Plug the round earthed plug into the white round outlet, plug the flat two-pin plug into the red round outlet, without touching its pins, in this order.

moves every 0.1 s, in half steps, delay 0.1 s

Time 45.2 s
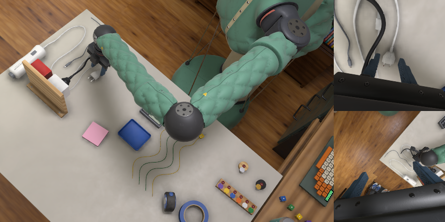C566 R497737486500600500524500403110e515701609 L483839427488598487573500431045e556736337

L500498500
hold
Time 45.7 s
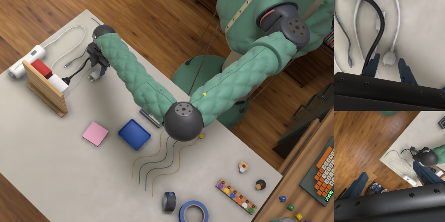C566 R496737486500600500524500403110e515701609 L483839427488598487573500432045e556736338

L500524496
L502530495
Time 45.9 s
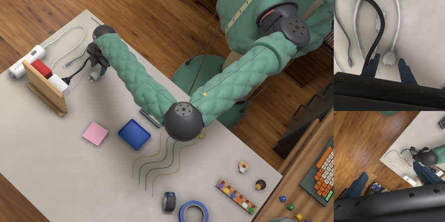C566 R497737486500600500524500403110e515701609 L483841427488598487573500432045e556738338

L502526495
L503516496
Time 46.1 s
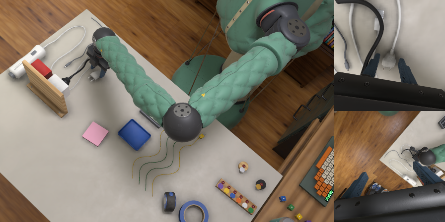C566 R496737486500600500524500403110e515701609 L483844426488598487573500432045e556740338

hold
L502496499
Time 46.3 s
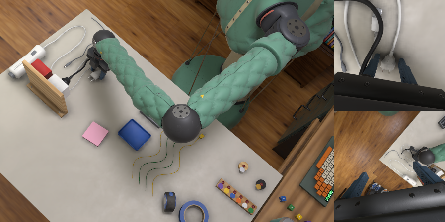C566 R496737486500600500524500403110e515701609 L483846426488598487573500432045e556741338

L502496499500500500460
L500496500500498500460
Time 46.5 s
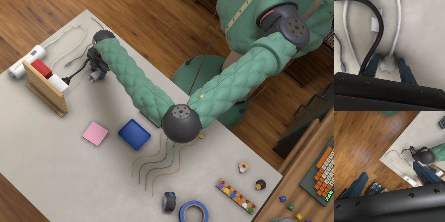C566 R497737486500600500524500403110e515701609 L483846426488598487573500432045e556741338

L501498502500500500460
hold
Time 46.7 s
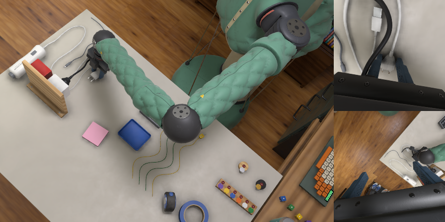C566 R497737486500600500524500403110e515701609 L482846426488598487573500432034e555741338

hold
L504496498
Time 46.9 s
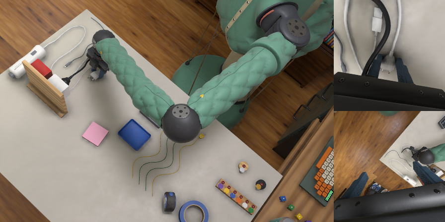C566 R496737486500600500524500403110e515701609 L482846426488598487573500432034e555741338

hold
hold
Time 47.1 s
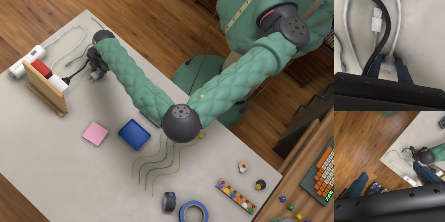C566 R496737486500600500524500403110e515701609 L483846426488598487573500432034e556741338

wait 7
L506480495500498500500e500494500
L513458491e508480494
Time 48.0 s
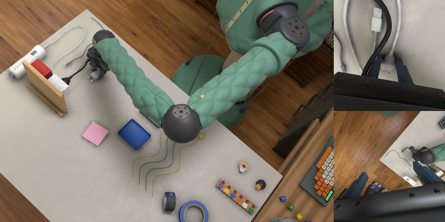C566 R496737486500600500524500403110e515701609 L483845426488598487573500432034e556740337

L516432487e516472487
L518416487502498499500e521466485
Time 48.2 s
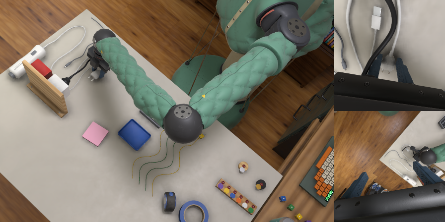C566 R496737486501600500524500403110e515701609 L484840425488598487573500432034e558736335

L514402488e521460487
L506398495500498500500e515456495
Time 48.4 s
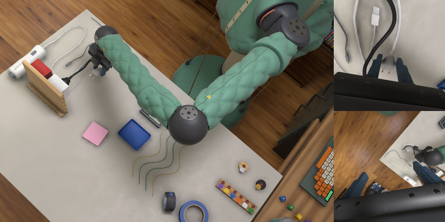C566 R497737486500600500524500403110e515701609 L486831423488599488574501433034e562731333

L487400497e504458507
L467412501499498498500e489470519
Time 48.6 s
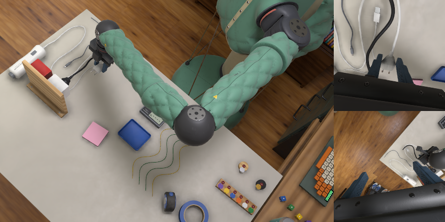C566 R497737486500600500524500403110e515701609 L486820423488598488574501433034e563725333

L437438505500496500500e474486529
L415464505500496500500e457498544
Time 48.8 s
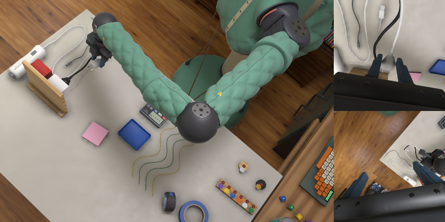C566 R497737486500600500524500403110e515701609 L481811423489599487575500434034e561722335

L403484507e447510554
L401496508501498502500e442520558
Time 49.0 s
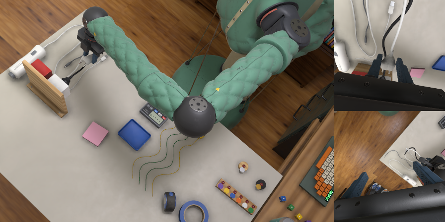C566 R496737486500600500524500403110e515701609 L471809424490599487576500435034e557722340

L406506505499498503500e448526553
L418512501e450530552
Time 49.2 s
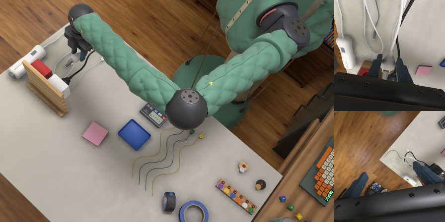C566 R496737486501600500524500403110e515701609 L460809425490599487576500436034e552724346

L436512501e458528546
L458508501
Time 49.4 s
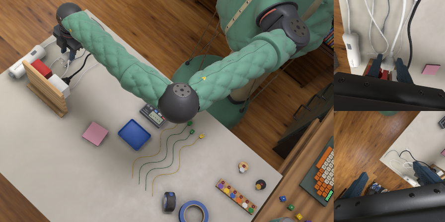C566 R496737486500600500524500403110e515701609 L451811425490599487576499436034e548726350

L481504498
hold
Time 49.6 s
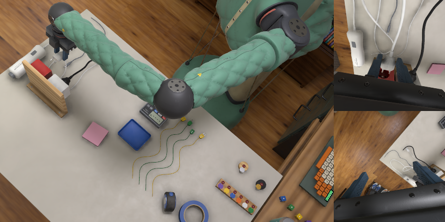C566 R496737486500600500524500403110e515701609 L447812425489599487576500436034e547727351

L502498499
hold
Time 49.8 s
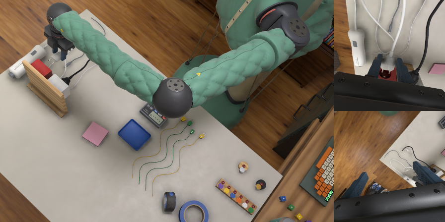C566 R496737486500600500524500403110e515701609 L447812425489599487576500435034e547727351

hold
hold
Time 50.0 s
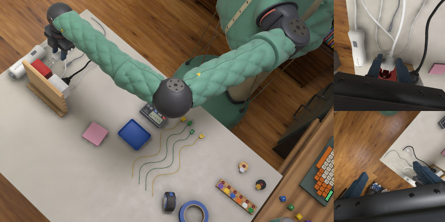C566 R497737486500600500524500403110e515701609 L447812425489598487576500435034e546727352

hold
hold
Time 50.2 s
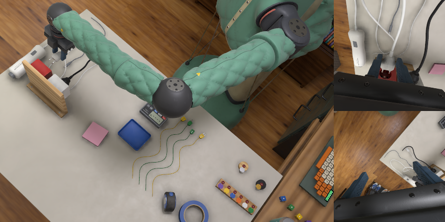C566 R496737486500600500524500403110e515701609 L447812425489598487576500435034e546727352

L504496496
hold
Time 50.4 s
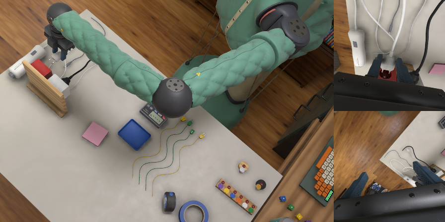C566 R496737486500600500524500403110e515701609 L447812425489598487576500435034e547727351

hold
hold
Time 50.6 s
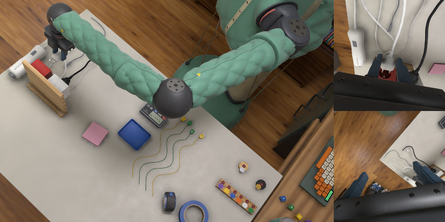C566 R497737486500600500524500403110e515701609 L447812425489598487576500435034e547727351

hold
L502498499
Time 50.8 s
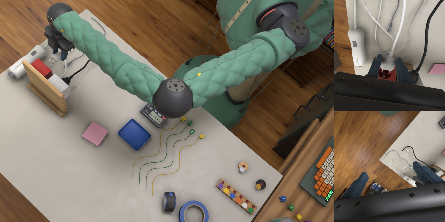C566 R496737486500600500524500403110e515701609 L447812425489598487576500435034e547727351

hold
hold
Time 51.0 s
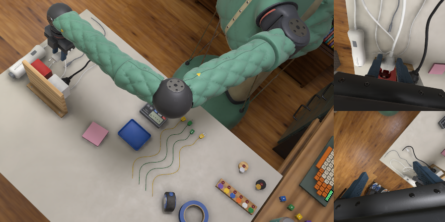C566 R496737486500600500524500403110e515701609 L447812425489598487576500435034e547727351

L497506490501500502500
L489516479
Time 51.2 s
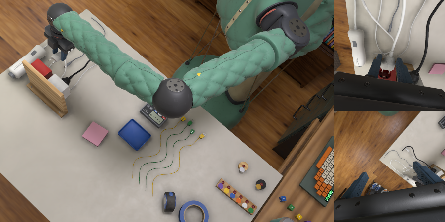C566 R496737486500600500524500403110e515701609 L446813424488598487576500435034e547727351

L484518472503500501500
L481512471
